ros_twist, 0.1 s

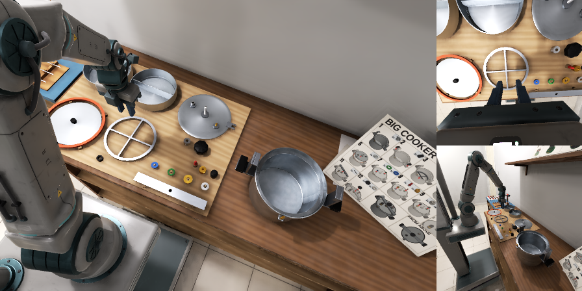R 442 123 964, -1 -1 -100, 2 -100 1, 28. Base. Camera 100 -247 1626, 46 7 -88, 36 -93 11

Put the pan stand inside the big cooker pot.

twist: {linear: {x: -0.001, y: 0.016, z: -0.227}, angular: {x: 0.01, y: 0.03, z: -0.01}}
gripper: {position: 0.028}
cmd_vel: {linear: {x: 0.000, y: 0.000}, angular: {z: 0.00}}
